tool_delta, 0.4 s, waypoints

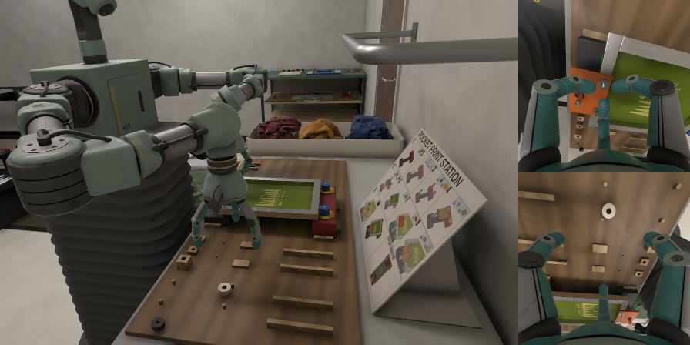R -84 394 605, 0 100 0, -80 0 59, 123, tips 0 -69 147, 61 35 147, -60 35 147. L -104 411 939, 0 100 0, 86 0 51, 26, tips 0 21 132, 18 -10 132, -18 -10 132. Base. Camera 521, -2 39 92, 100 6 0

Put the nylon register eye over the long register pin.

R547483550500500470472t500509500i485491500m515491500 L531565460500500501501t500500500i500500500m500500500 B500499500
